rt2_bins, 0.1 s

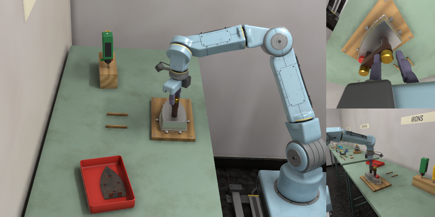R 518 -172 139, -1 -1 -100, 51 86 -2, 31. Base. Camera 665 1418 1165, -5 -83 -56, -100 2 6

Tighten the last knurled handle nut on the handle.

0 128 128 128 128 127 129 253 128 128 128
